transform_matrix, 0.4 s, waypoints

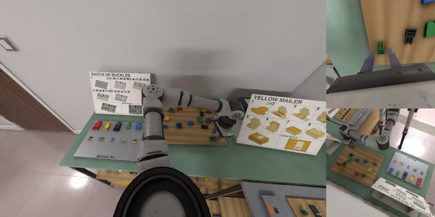R 567 -318 55, 0 1 -100, 99 11 0, 38. Base. Camera 250 -2 630, 69 -1 -73, -2 -100 0
matrix: -0.107 0.994 0.003 0.567 0.994 0.107 0.014 -0.318 0.013 0.004 -1.000 0.055; gripper: 0.038
base: 0.000 0.000 0.000

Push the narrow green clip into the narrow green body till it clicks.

matrix: -0.013 1.000 0.002 0.566 1.000 0.013 0.006 -0.329 0.005 0.002 -1.000 0.050
